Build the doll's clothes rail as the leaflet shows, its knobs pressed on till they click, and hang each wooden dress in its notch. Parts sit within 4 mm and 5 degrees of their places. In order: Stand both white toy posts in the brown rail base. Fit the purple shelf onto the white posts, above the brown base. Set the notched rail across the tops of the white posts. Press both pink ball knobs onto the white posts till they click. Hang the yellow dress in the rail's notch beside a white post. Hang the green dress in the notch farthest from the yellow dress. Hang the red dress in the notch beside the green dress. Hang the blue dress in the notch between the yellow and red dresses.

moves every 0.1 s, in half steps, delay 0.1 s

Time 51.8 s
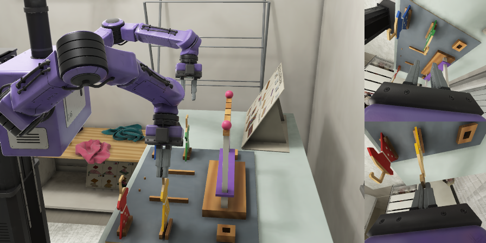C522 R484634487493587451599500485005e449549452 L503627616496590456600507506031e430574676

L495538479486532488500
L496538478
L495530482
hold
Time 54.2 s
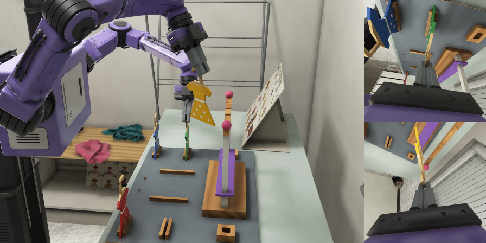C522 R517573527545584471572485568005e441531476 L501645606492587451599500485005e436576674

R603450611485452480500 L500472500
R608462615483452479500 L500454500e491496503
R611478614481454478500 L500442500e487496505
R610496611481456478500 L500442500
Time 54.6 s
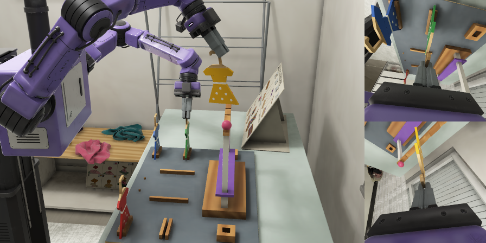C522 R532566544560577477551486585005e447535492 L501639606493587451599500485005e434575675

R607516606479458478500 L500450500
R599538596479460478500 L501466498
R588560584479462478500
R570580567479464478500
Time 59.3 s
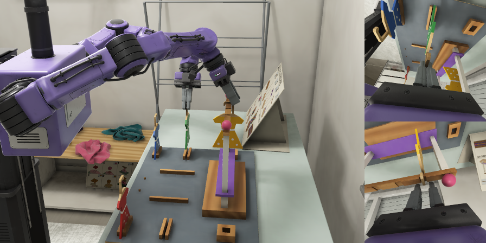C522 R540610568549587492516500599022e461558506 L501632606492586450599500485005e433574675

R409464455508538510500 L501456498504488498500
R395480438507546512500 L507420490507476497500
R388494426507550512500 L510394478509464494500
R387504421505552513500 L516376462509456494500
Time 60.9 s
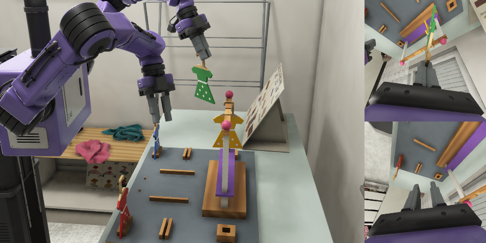C522 R482613526515593465591501542028e448538469 L519576571541586469577486563005e438536647

R403548412488554499500 L572444377485452480500e517450357
R407554413487554498500 L575458375483454479500e519464351
R411558413485552497500 L579474373480454479500
R421566417485550497500 L582494376479458478500
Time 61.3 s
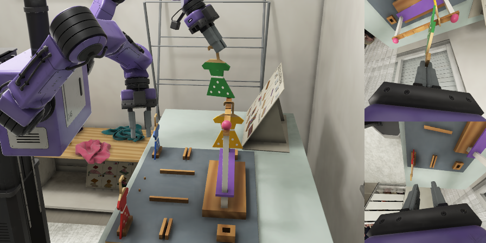C522 R466621511503590457599502512031e445540459 L531565550558578477554485583005e442527621

R435570422485546497500 L579514384479460478500
R453570437489536498500 L573538400479462478500
R474560453 L565560416479464478500
R487542472496510499500 L554582435479466478500
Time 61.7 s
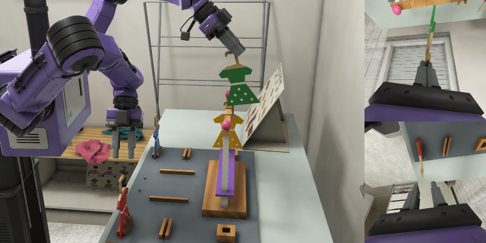C522 R456631500494587451599500489031e446544454 L542567532570569482534490593005e445528599

L540602455477470480500e498522407
L527620475481474482500e504524433
L517632490485480487500e516526458
L506640499491488496500e536532486
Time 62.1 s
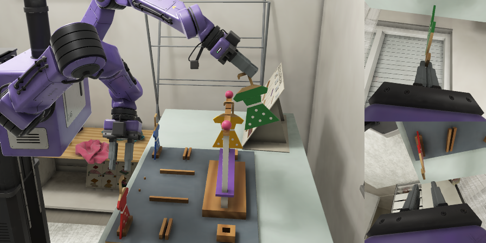C522 R455635497493586450599500486031e447545454 L548579525578561487519496598005e444531588

L498638503497494508500e548536504
L488622504501498523500e557538522
L478602504505500535500e560538533
L467580506506500545500
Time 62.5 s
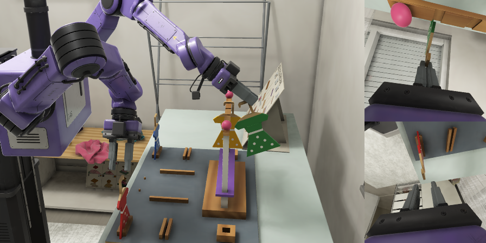C522 R455635497493586450599500486031e447545454 L549601525577563489514500599005e453537587

L458562508507500551500
L451544508507500551500
L448530508507502546500
L459518506505502532500
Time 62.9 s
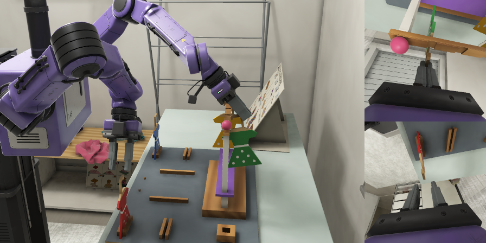C522 R455635497493586450599500486031e447545454 L543610526562578491514500599005e458541591

hold
L490504500500500510500
hold
hold
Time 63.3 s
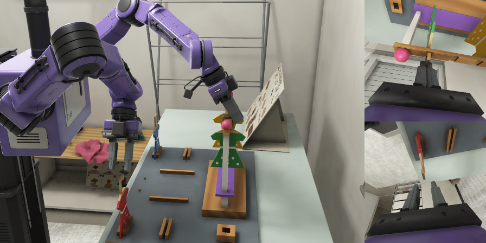C522 R455635497493586450599500486031e447545454 L538612526550586493515500599005e460543594

L500502500500500500500
hold
hold
R499502502
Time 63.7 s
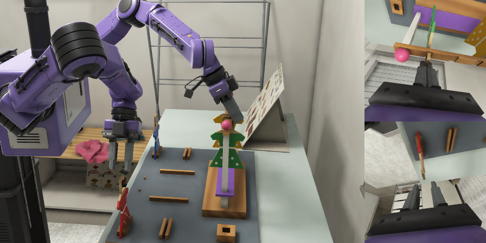C522 R455635497493586450599500486031e447545454 L539612526549587492515500599005e461543594

hold
hold
R498514496 L496510502
R496526488500500500493 L493518503
R495542479 L492524504
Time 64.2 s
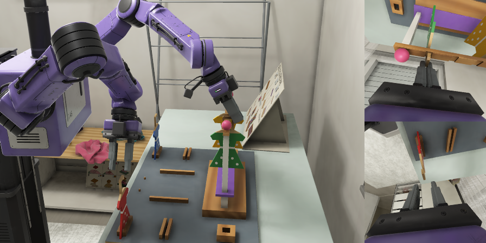C522 R455636497493586450599500486026e448546454 L538612527549587493515500599005e461543594

R496550473501502498494 L494524501
R495550475 L497518501
R496542478 L498512499500500500517
R496528485500500500500
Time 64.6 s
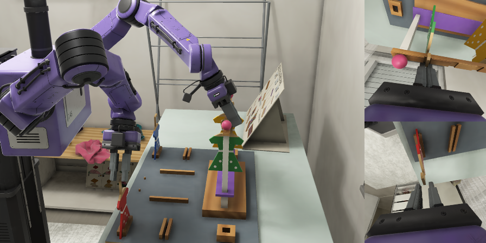C522 R454643493493586450599500485020e449549452 L538615527549587493515500599017e461543593

hold
hold
R500504500
hold
R500504500500500500480 L499500502
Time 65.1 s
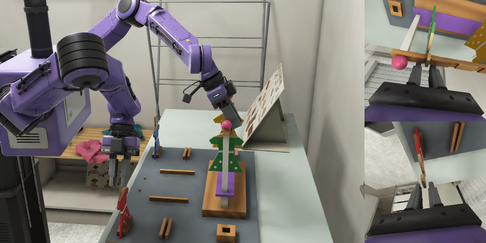C522 R454644492493586450599500486020e449550451 L538615527549587492515500599022e461543593

R500502500 L489484502
L477464506e485476519
L462446513502506501500
L452440525504516505500
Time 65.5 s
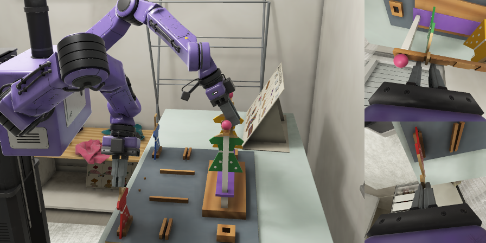C522 R454645492493586450599500486005e449550451 L536613527549587492515500599022e460542594

L438446552506528509500
R501500503 L428458577509540511500
R502488501 L421474601508548513500e475476647
R501472503 L420488615508552513500e475494662
